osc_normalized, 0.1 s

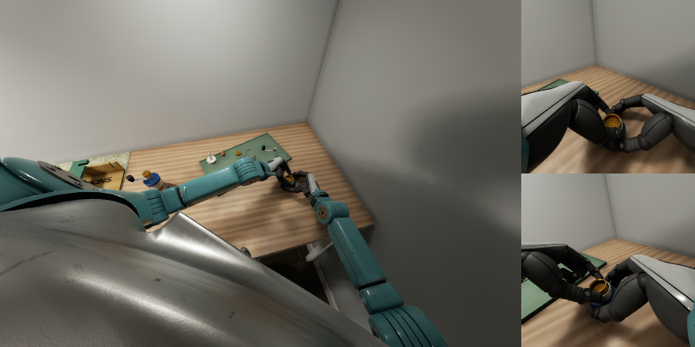R 490 127 24, 0 82 -58, 100 0 -1, 50, tips 15 12 125, 22 74 126, 4 79 125. L 487 137 51, 21 -60 -77, -94 -34 1, 18, tips 15 -23 125, 15 -67 125, 6 -45 62. Base. Head 30 54. Camera 99 37 606, 51 30 -81, 51 -86 0

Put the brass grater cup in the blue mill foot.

[0.000, 0.000, 0.000, 0.000, 0.000, 0.000, 0.28, 0.000, 0.000, 0.000, 0.000, 0.000, 0.000, 0.000, 0.000, 0.000, 0.000, 0.000, 0.000, 0.000, 0.000, 0.000, 0.56, 0.000, 0.007, 0.000, 0.000, -0.006, 0.000, 0.000, 0.000, 0.000, 0.000, 0.000, 0.000, 0.000, 0.000]
